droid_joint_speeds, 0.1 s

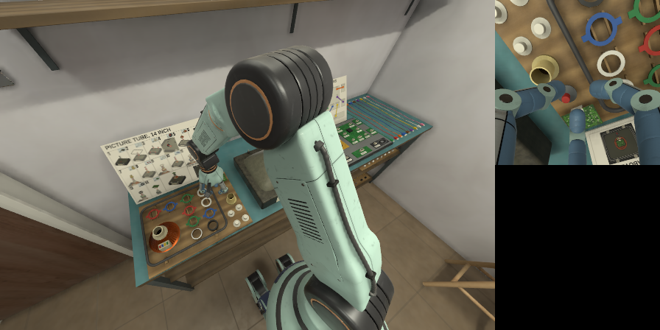R joints -16 24 109 -4 38 -16, 428 127 130, -1 0 -100, 82 57 0, 30, tips 0 -23 146, 20 11 146, -20 11 146. Torso joints 236. Base. Camera 42 175 739, 56 -29 -77, -46 -89 0

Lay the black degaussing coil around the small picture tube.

[0.02, 0.31, 0.01, -0.03, -0.32, 0.02, 0.79, 0.000, 0.000, 0.000, 0.000, 0.000, 0.000, 0.000, 0.000, 0.000, 0.000, 0.000, 0.000, 0.00]
